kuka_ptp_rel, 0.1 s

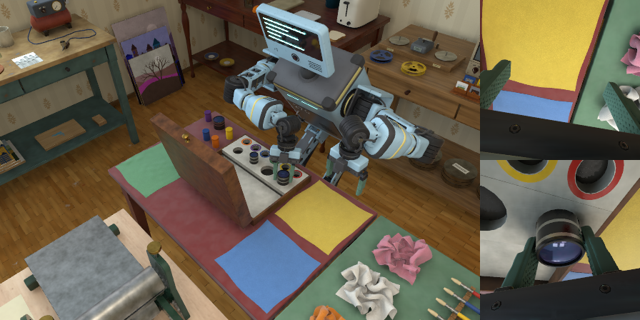R joints 138 -9 -93 82 84 -77 62, 495 173 59, 30 18 -94, -52 85 0, 50. L joints 153 66 -88 95 104 -115 30, 481 419 202, 1 0 -100, 5 100 0, 110. Torso joints 261. Base. Camera 1316 864 1126, -49 -56 -67, -72 69 -4

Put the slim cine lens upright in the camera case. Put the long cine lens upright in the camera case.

R: GRIP(62.5)
